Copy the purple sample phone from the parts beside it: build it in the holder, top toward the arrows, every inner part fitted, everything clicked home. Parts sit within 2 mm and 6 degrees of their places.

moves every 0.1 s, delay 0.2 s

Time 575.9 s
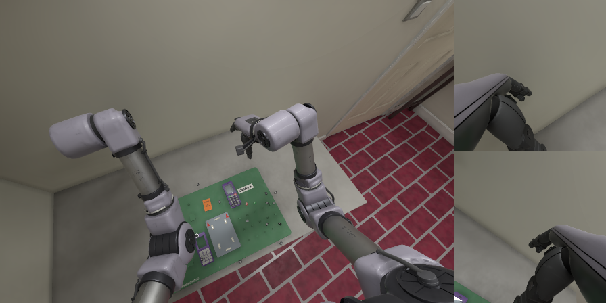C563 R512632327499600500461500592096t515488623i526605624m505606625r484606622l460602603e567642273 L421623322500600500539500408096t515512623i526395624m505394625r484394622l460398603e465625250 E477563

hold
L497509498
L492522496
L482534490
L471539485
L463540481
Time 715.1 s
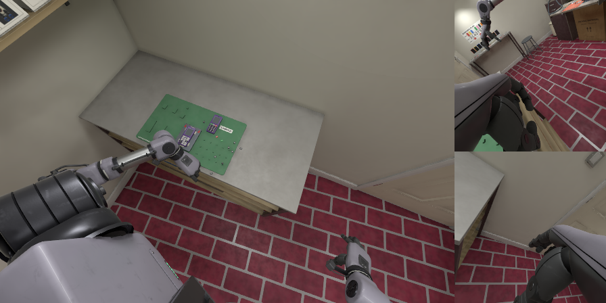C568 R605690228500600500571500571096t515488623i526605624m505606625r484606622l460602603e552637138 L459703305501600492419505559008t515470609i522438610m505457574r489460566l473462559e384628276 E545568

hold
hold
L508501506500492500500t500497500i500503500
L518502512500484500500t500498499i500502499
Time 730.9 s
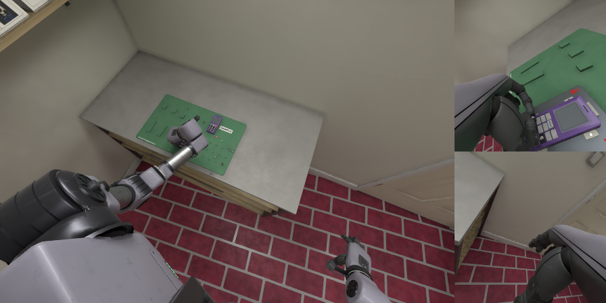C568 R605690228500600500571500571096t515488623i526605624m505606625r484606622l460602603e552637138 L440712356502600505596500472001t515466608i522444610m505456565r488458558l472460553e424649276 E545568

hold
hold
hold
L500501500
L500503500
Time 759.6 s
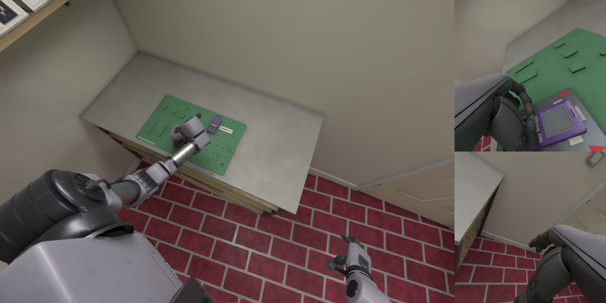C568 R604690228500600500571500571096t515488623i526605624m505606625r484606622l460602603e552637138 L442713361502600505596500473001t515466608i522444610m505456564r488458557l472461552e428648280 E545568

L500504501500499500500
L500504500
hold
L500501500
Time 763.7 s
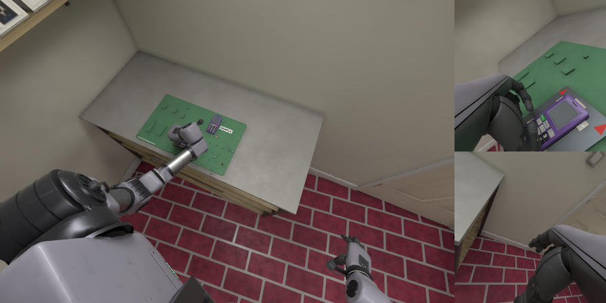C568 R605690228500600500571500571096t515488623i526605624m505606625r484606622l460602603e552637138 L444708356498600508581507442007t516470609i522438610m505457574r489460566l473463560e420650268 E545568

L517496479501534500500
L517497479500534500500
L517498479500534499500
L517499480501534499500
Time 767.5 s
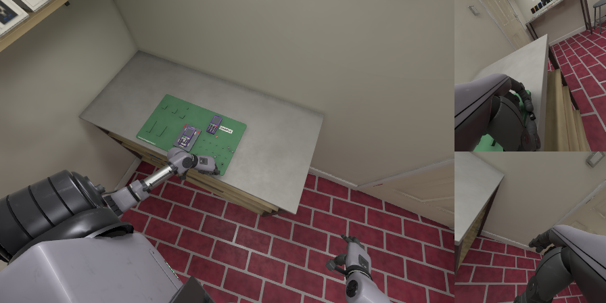C568 R604690228500600500571500571096t515488623i526605624m505606625r484606622l460602603e552637138 L480722312512599493401512496005t515468609i522440610m505457574r489460566l473463560e404645259 E545568

Lt500497500i500505500
Lt500501499i500502499
Lt501498497i500504496m500500498r500500498l500500498
L500501500t501497497m500500497r500500497
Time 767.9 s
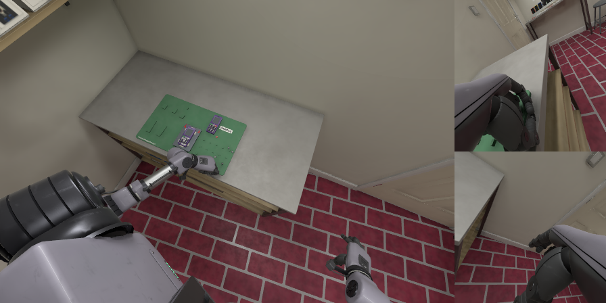C568 R605690228500600500571500571096t515488623i526605624m505606625r484606622l460602603e552637138 L480722312512599493401512496000t515465609i522444611m505457574r489460566l473463560e404645259 E545568

L501498500t501495498i500505497m500500497l500500497
L501494500m500500497r500500497
L498486502m500500497r500500497l500500498
L495476505500501500500m500500497l500500498
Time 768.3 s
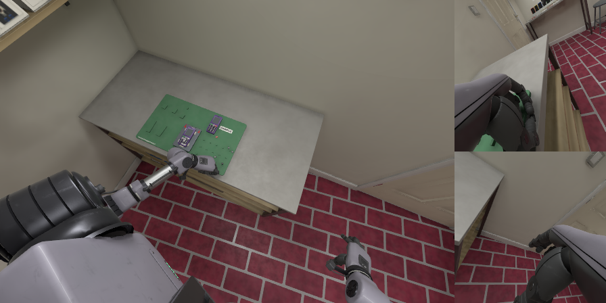C568 R605690228500600500571500571096t515488623i526605624m505606625r484606622l460602603e552637138 L481722312512599493401512496001t515466608i522444609m505457571r489460563l473463557e404645259 E545568

L488469513500503501500m500500497r500500497l500500498
L478467524500506502500
L469473534500508503500m500500497r500499498l500499498
L463480541501510504500
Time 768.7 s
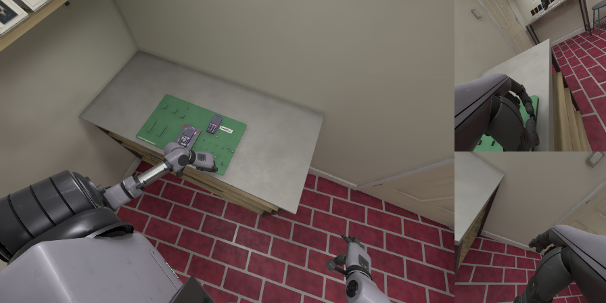C568 R605690228500600500571500571096t515488623i526605624m505606625r484606622l460602603e552637138 L477711316511599493401511499001t515466608i522445610m505456567r489460560l473463555e394638268 E545568

L460489544501511504500
L459497545501511504500m500499499r500499499l500499499
L461503542500510503500
L465507538501509503500
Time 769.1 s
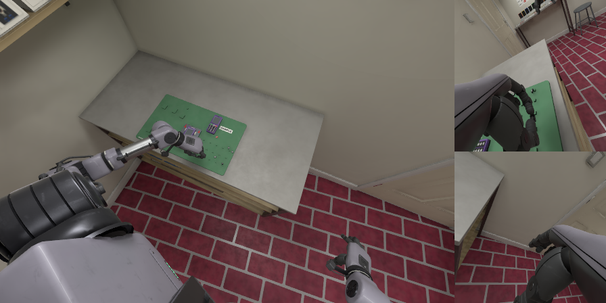C568 R604690228500600500571500571096t515488623i526605624m505606625r484606622l460602603e552637138 L461704334504600494401505514001t515466608i522445610m505456565r488459558l473462553e386624289 E545568

L473512529501507503500
L482517519501505502500
L490519511
L496515504500501501500
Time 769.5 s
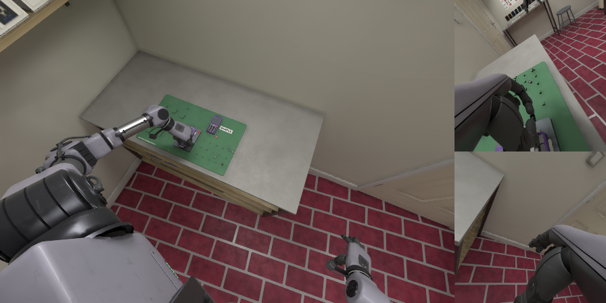C568 R604690228500600500571500571096t515488623i526605624m505606625r484606622l460602603e552637138 L447708348500600494403501526001t515466608i522445610m505456564r488458557l473461552e392625297 E545568

L499510500
hold
hold
hold
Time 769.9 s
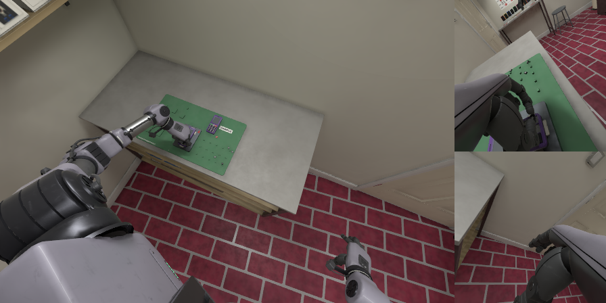C568 R605690228500600500571500571096t515488623i526605624m505606625r484606622l460602603e552637138 L445713350499600494404501527001t515466608i522445610m505456564r488458557l473461552e396628297 E545568

L500502499500499501500
L501504499
L501505499500499500500
L501505500
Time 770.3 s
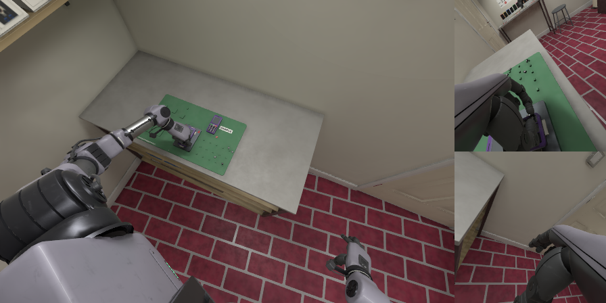C568 R604690228500600500571500571096t515488623i526605624m505606625r484606622l460602603e552637138 L445714350498600494404500526001t515466608i522445610m505456564r488458557l473461552e396628296 E545568

hold
L500501500
hold
hold
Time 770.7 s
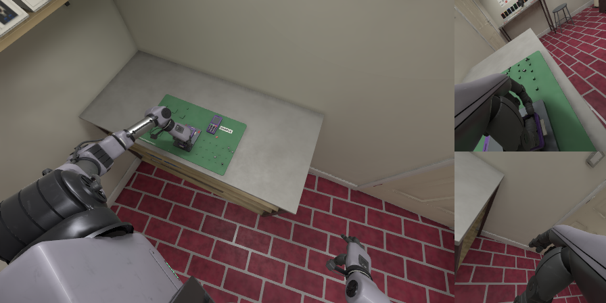C568 R605690228500600500571500571096t515488623i526605624m505606625r484606622l460602603e552637138 L446715350499600495403500526001t515466608i522445610m505456564r488458557l473461552e397629296 E545568

Lt501497499i500502499
Lt499500500i500501500
Lt500501500i500499500
hold
Lt500502500i500498500
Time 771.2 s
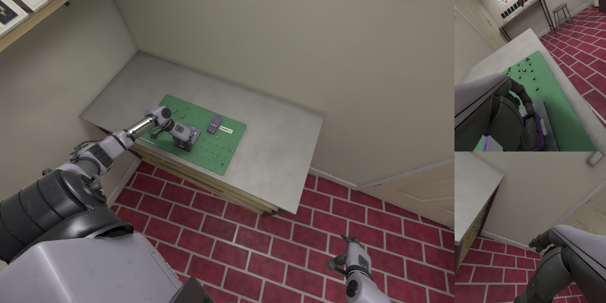C568 R604690228500600500571500571096t515488623i526605624m505606625r484606622l460602603e552637138 L446715350499600495403500526001t515466608i522445610m505456564r488458557l473461552e397629296 E545568

Lt500503500i500498500
Lt500506501i500496500
Lt500506501
Lt500502500i500496500m500501504r500501504l500501503
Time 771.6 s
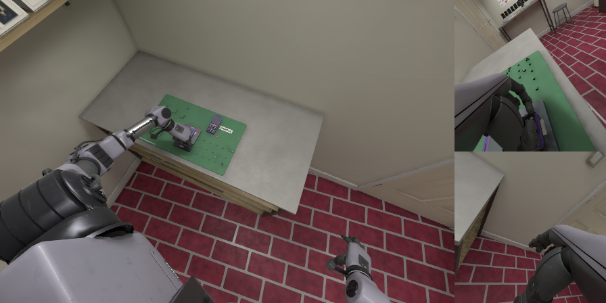C568 R604690228500600500571500571096t515488623i526605624m505606625r484606622l460602603e552637138 L446715350499600495403500526006t515469608i522442610m505456564r488458557l473461552e397629296 E545568

Lt500499500m500501505r500501505l500501504
L500498500t500498500m500501505
L500495500t500498500m500500504r500501503l500500503
L503494499500500498500m500500504r500501503l500500503
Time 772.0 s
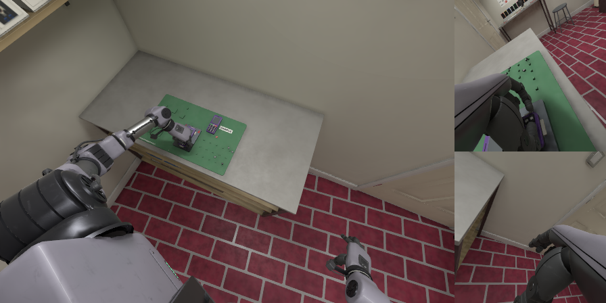C568 R605690228500600500571500571096t515488623i526605624m505606625r484606622l460602603e552637138 L446715350499600495403500526009t515471608i522438610m505457568r489459561l473462555e397629296 E545568

L509497496499500495500
L511501495499500495500m500500503r500500502
L507504497
L502506499r500500501
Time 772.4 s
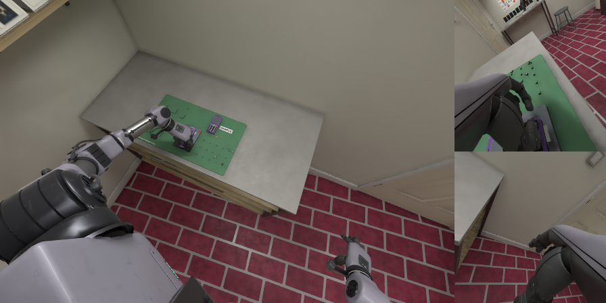C568 R605690228500600500571500571096t515488623i526605624m505606625r484606622l460602603e552637138 L449714349503600494404505526007t515470608i522438610m505457573r489460565l473462559e396629296 E545568

L500507500l500501501
L500507499
L501506498
Lt499501503
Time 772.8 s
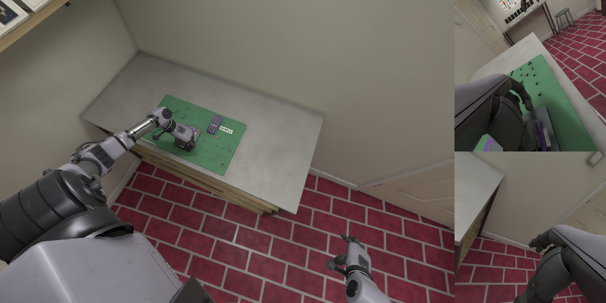C568 R604690228500600500571500571096t515488623i526605624m505606625r484606622l460602603e552637138 L449715349504600494404505526006t516468606i522438610m505457574r489460566l473463560e398630296 E545568

Lt499502503
hold
L502502498t499499503i500502500
L501498498t500500501i500502499l500500499
L504491497499498499500t500497500i500505498m500500498r500499498l500500498
L510483495499496500500t501493498i500507497m500500497r500500497l500500497
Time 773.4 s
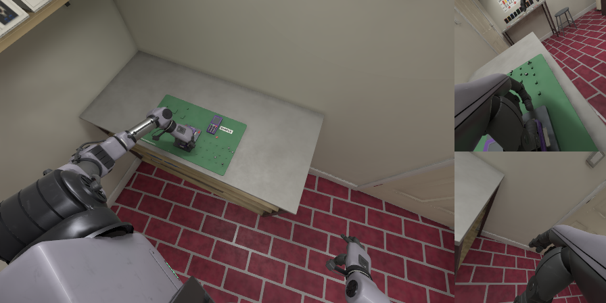C568 R604690228500600500571500571096t515488623i526605624m505606625r484606622l460602603e552637138 L449715349503600494404505526006t516468608i522439610m505457574r489460566l473463560e397630296 E545568

L521479490500492501500t501493497m500500497r500500497
L534481482500486501500t499501501i500498502m500500502r500500502l500500502
L544487476500483501500t499504502r500500503
L549492474500481501500
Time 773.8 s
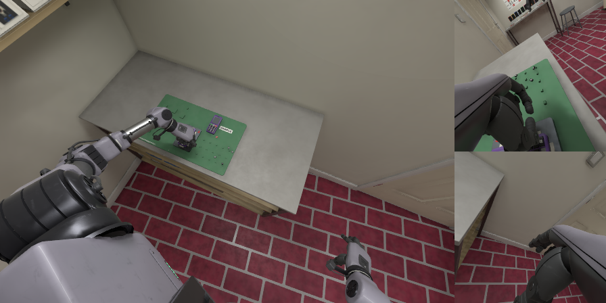C568 R604690228500600500571500571096t515488623i526605624m505606625r484606622l460602603e552637138 L455708345503600494402504517000t516462606i522446607m505457571r489460563l473463557e392628292 E545568

L553496473500479501500
L553501473501478501500i500499500
L549504476501480501500
L543508479500483502500
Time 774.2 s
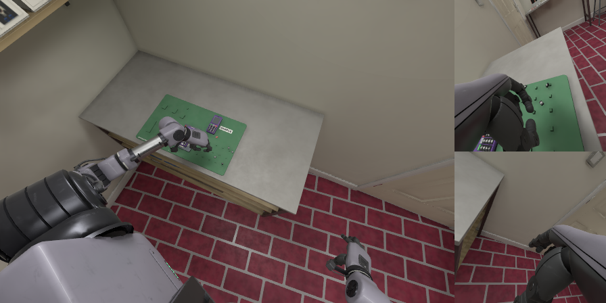C568 R604690228500600500571500571096t515488623i526605624m505606625r484606622l460602603e552637138 L476705334503600494401502488003t515467608i522441610m505457574r489460566l473463560e402642274 E545568

L533512484500487502500
L522515489500491501500
L512515493500495500500
L505510497
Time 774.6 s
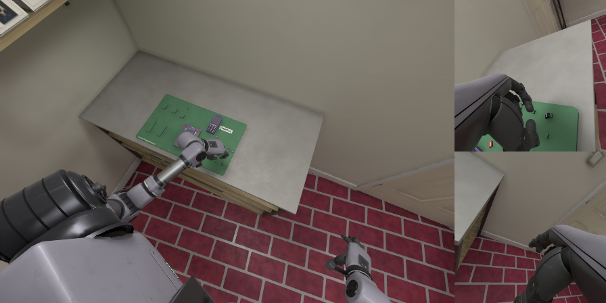C568 R605690228500600500571500571096t515488623i526605624m505606625r484606622l460602603e552637138 L493709326502600495406500466004t515467608i522440610m505457574r489460566l473463560e421651258 E545568

L501505500
hold
hold
hold
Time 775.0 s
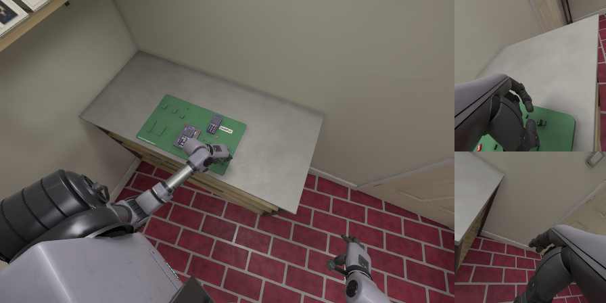C568 R604690228500600500571500571096t515488623i526605624m505606625r484606622l460602603e552637138 L495713325502600495407500463004t515467608i522440610m505457574r489460566l473463560e423651257 E545568

L500503500495505500500
L500506502489511499500
L501506504487513498500
L501505504486513498500
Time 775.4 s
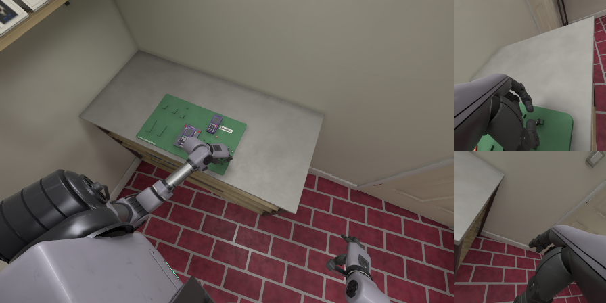C568 R605690228500600500571500571096t515488623i526605624m505606625r484606622l460602603e552637138 L495714325502599487405498470004t515467608i522440610m505457574r489460566l473463560e423651263 E545568

L501506502486513499500
L501506503487512500500
L501508502492508500500
L501510500
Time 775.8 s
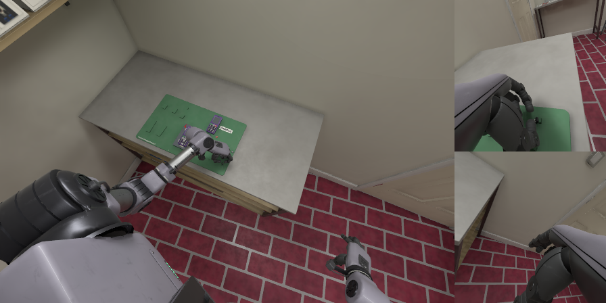C568 R604690228500600500571500571096t515488623i526605624m505606625r484606622l460602603e552637138 L495717325499595468401495489004t515467608i522440610m505457574r489460566l473463560e427649276 E545568

L499510498499500500500
L499507500
L500503501
hold
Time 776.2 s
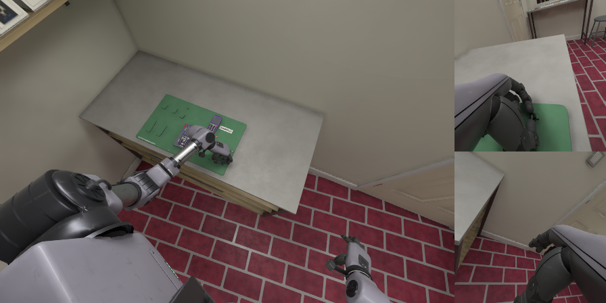C568 R604690228500600500571500571096t515488623i526605624m505606625r484606622l460602603e552637138 L495720325498594465400495492004t515467608i522440610m505457574r489460566l473463560e430649279 E545568

hold
hold
hold
Lt500498500i500502500
Lt500495500i499505500
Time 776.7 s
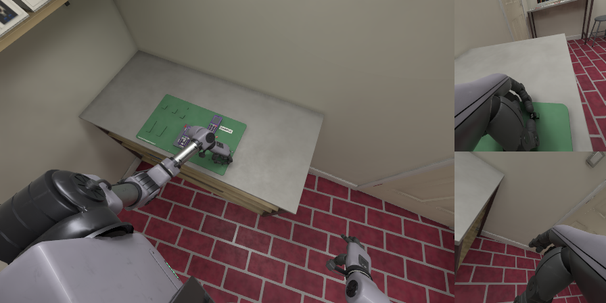C568 R605690228500600500571500571096t515488623i526605624m505606625r484606622l460602603e552637138 L495720325498594465400495492004t515467608i522440610m505457574r489460566l473463560e430649278 E545568

Lt500495500
Lt500496500i499505500
Lt500501499i500501499
Lt501499498i500503498m500500498r500500499l500500499
L500500500t501497498i500504497m500500497r500500497l500500497
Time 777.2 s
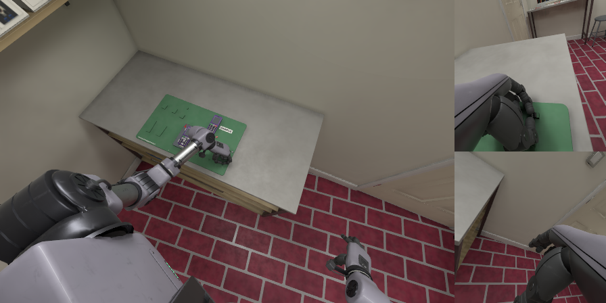C568 R605690228500600500571500571096t515488623i526605624m505606625r484606622l460602603e552637138 L495720325499594465400495492000t515463609i522445610m505457574r489460566l473463560e430649278 E545568

L500496500t501496498m500500497
L500490501m500500497r500500497
L495481503501497500500i500503499m500500497r500500497l500500498
L489474507502493500500m500500497l500500498
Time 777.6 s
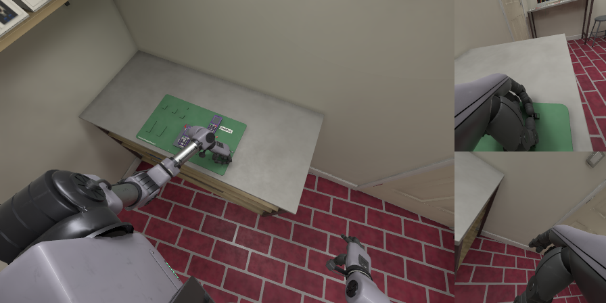C568 R605690228500600500571500571096t515488623i526605624m505606625r484606622l460602603e552637138 L495719325498594466400495492000t515464608i522446609m505457572r489460563l473463557e429649278 E545568

L475473514504485501500m500500497r500500497l500500498
L464475521505477501500t501496498m500500497r500499497l500500498
L455481526507471501500
L452487528508468502500m500500497l500499498
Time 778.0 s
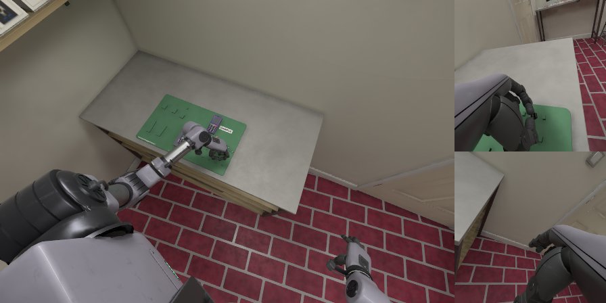C568 R605690228500600500571500571096t515488623i526605624m505606625r484606622l460602603e552637138 L488709330503595470403495476000t515464608i522446609m505456568r489460560l473463555e412645277 E545568

L453493528507468502500m500499498r500499499
L453496529507468503500
L452500529507468504500
L454504528507469505500l500499499
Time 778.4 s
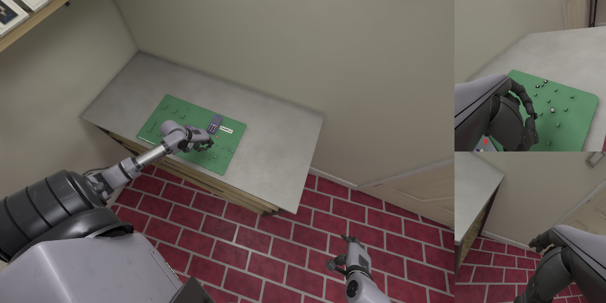C568 R605690228500600500571500571096t515488623i526605624m505606625r484606622l460602603e552637138 L469704342511598483424497435000t515464608i522446609m505456565r488458558l473462553e392635276 E545568

L458508526506471506500
L464511523505475506500
L474516517503481504500
L483518511502488503500
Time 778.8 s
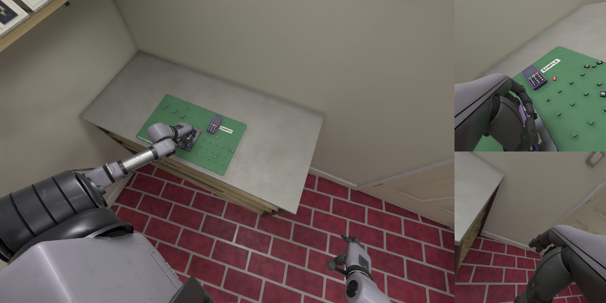C568 R604690228500600500571500571096t515488623i526605624m505606625r484606622l460602603e552637138 L451706354508600495458499409000t515464608i522446609m505456564r488458557l473461552e388633274 E545568

L491516506502494502500
L497513502
L499507500
L500502500
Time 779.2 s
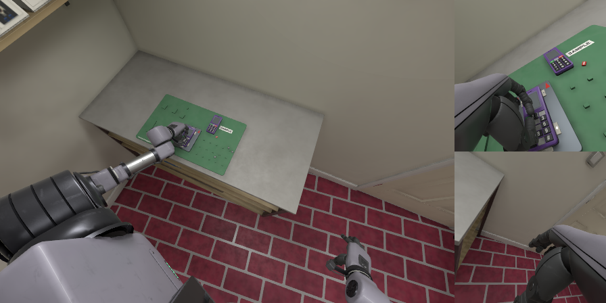C568 R605690228500600500571500571096t515488623i526605624m505606625r484606622l460602603e552637138 L444712358506600498473500404000t515464608i522446609m505456564r488458557l472461552e392636272 E545568

hold
hold
L500501499504500507500
L499501499508500513500
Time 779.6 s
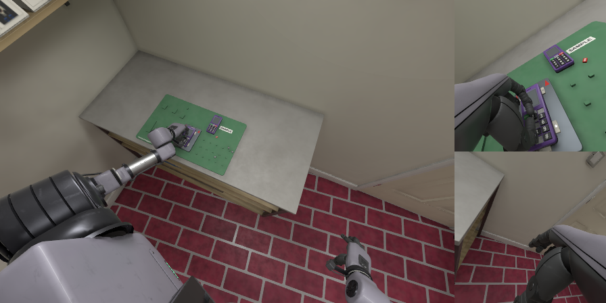C568 R604690228500600500571500571096t515488623i526605624m505606625r484606622l460602603e552637138 L444713358505600499473500404000t515464608i522446609m505456564r488458557l472461552e392636272 E545568

L501501499511500515500
L500501500510501514500
L500500500507501509500
L500500500t500497499
